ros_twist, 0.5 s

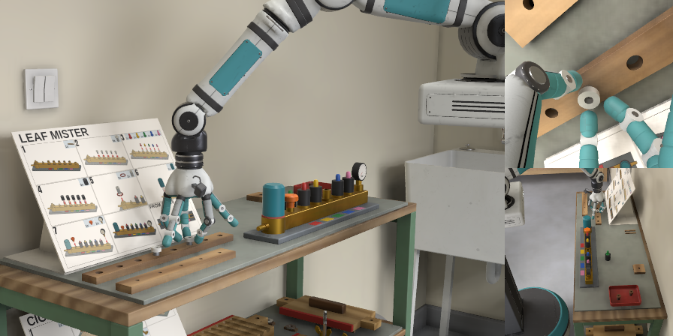R 624 308 44, 0 0 -100, 98 -19 0, 31, tips 0 -24 147, 112 -36 130, 14 19 147, -14 19 146, -111 -36 131. Camera -163 1670 441, 42 -89 -16, -90 -43 1

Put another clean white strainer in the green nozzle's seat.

twist: {linear: {x: 0.001, y: 0.001, z: -0.005}, angular: {x: 0.00, y: 0.00, z: 0.00}}
gripper: {position: 0.020}
thumb: {thumb_x: 0.000, thumb_y: 0.010, thumb_z: 0.000}
index: {index_x: -0.001, index_y: 0.000, index_z: 0.002}
middle: {middle_x: -0.006, middle_y: -0.011, middle_z: 0.000}
ring: {ring_x: 0.007, ring_y: -0.009, ring_z: 0.000}
little: {little_x: 0.002, little_y: -0.001, little_z: 0.000}
